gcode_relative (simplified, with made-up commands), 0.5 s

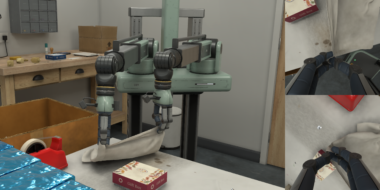R 767 -387 860, 23 -5 -97, -97 5 -24, 0, tips 0 -2 144, 12 6 147, -12 3 147. L 658 -178 860, 4 -2 -100, -91 -41 -3, 0, tips 0 0 142, 12 -5 147, -12 4 142. Camera 1799 -410 1259, -96 14 -23, 14 99 2

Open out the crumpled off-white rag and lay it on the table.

T1 G91 G1 X16.9 Y9.2 Z-17.7 A-0.9 B-3.2 C0.9 S0.0
T2 G91 G1 X17.3 Y9.0 Z-18.1 A-0.4 B-2.5 C0.0 S0.0
